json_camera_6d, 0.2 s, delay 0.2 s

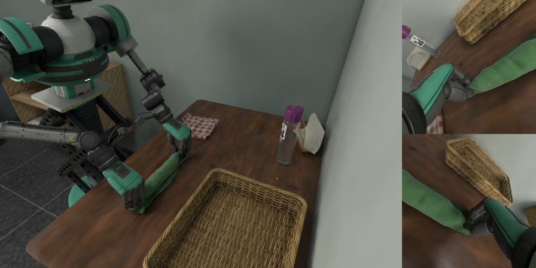R -195 195 726, 3 83 56, 89 24 -40, 0, tips 16 37 125, 22 52 126, 4 52 126, -13 47 122, -27 49 109. L -79 75 906, 2 83 55, -89 -24 40, 0, tips 15 -38 125, 22 -51 126, 6 -51 126, -12 -47 122, -27 -49 109. Base. Camera 589, -2 -83 -55
{"right": {"position": [-0.195, 0.195, 0.726], "rotation": [0.465, -0.505, 0.727, 0.885, 0.240, -0.399], "gripper": 0.000, "thumb": [0.016, 0.037, 0.125], "index": [0.022, 0.052, 0.126], "middle": [0.004, 0.052, 0.126], "ring": [-0.013, 0.047, 0.122], "little": [-0.027, 0.049, 0.109]}, "left": {"position": [-0.079, 0.075, 0.906], "rotation": [-0.464, 0.500, -0.731, -0.886, -0.239, 0.399], "gripper": 0.000, "thumb": [0.015, -0.038, 0.125], "index": [0.022, -0.051, 0.126], "middle": [0.006, -0.051, 0.126], "ring": [-0.012, -0.047, 0.122], "little": [-0.027, -0.049, 0.109]}, "base": [0.000, 0.000, 0.000]}

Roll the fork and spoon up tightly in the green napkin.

{"right": {"position": [-0.195, 0.196, 0.726], "rotation": [0.465, -0.505, 0.727, 0.885, 0.241, -0.399], "gripper": 0.006, "thumb": [0.016, 0.032, 0.124], "index": [0.021, 0.063, 0.126], "middle": [0.004, 0.065, 0.126], "ring": [-0.013, 0.063, 0.122], "little": [-0.029, 0.066, 0.110]}, "left": {"position": [-0.079, 0.075, 0.906], "rotation": [-0.464, 0.500, -0.731, -0.886, -0.239, 0.398], "gripper": 0.004, "thumb": [0.016, -0.033, 0.124], "index": [0.021, -0.063, 0.126], "middle": [0.004, -0.064, 0.125], "ring": [-0.013, -0.065, 0.123], "little": [-0.029, -0.066, 0.110]}, "base": [0.000, 0.000, 0.000]}
